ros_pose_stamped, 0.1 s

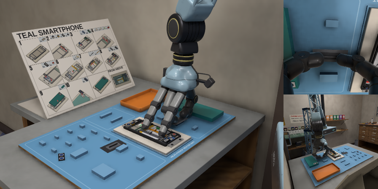R 423 -420 884, 2 5 -100, 36 93 6, 20, tips 0 -24 158, 30 119 161, 0 20 160, -30 120 161. Camera 226 430 1308, 32 -87 -37, -94 -35 0
pose: {position: {x: 0.4226, y: -0.4205, z: 0.8838}, orientation: {x: 0.183, y: 0.983, z: 0.027, w: 0.005}}
gripper: {position: 0.0204}
thumb: {thumb_x: 0.0000, thumb_y: -0.0237, thumb_z: 0.1576}
index: {index_x: 0.0303, index_y: 0.1192, index_z: 0.1613}
middle: {middle_x: 0.0000, middle_y: 0.0199, middle_z: 0.1601}
ring: {ring_x: -0.0303, ring_y: 0.1199, ring_z: 0.1611}

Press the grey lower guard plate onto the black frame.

pose: {position: {x: 0.4224, y: -0.4209, z: 0.8835}, orientation: {x: 0.184, y: 0.983, z: 0.027, w: 0.005}}
gripper: {position: 0.0167}
thumb: {thumb_x: 0.0000, thumb_y: -0.0228, thumb_z: 0.1570}
index: {index_x: 0.0303, index_y: 0.1129, index_z: 0.1656}
middle: {middle_x: 0.0000, middle_y: 0.0177, middle_z: 0.1590}
ring: {ring_x: -0.0303, ring_y: 0.1142, ring_z: 0.1648}
